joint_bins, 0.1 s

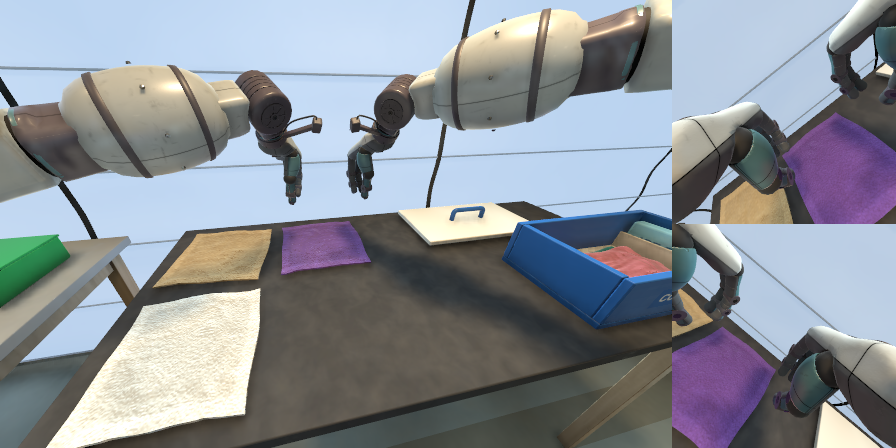R joints -11 139 50 94 96 -49 41, 872 -212 180, -1 -1 -100, 99 16 -1, 29, tips 21 33 153, 30 83 155, 5 83 155. L joints 139 27 -86 90 70 -77 56, 874 -19 180, 0 0 -100, -99 15 0, 29, tips 21 -33 153, 30 -83 155, 6 -83 154. Torso joints 251. Base. Head -11 29. Camera 276 -18 405, 86 -17 -48, -20 -98 0

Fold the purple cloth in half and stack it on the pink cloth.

128 128 128 128 128 128 128 62 128 128 128 128 128 128 128 128 128 128 128 128 128 128 128 128 63 128 128 128 128 128 128 128 128 128 128 130 133 128 128 128
